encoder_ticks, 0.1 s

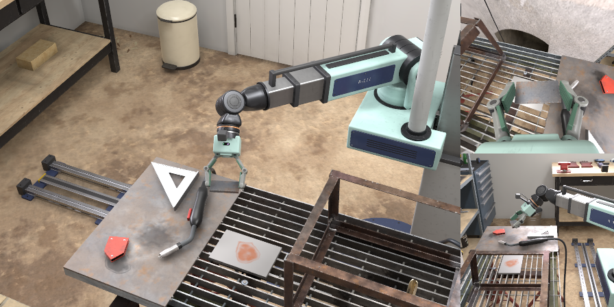R joints -51 93 75 64 45 -68 114, 369 631 1033, -25 73 -63, 94 33 0, 79. Torso joints 653. Camera -246 1761 2235, 35 -68 -65, -90 -44 -4
1468,3109,75,64,2560,1271,3344,79,653

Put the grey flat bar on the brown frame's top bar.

1421,3140,63,53,2563,1232,3350,66,653
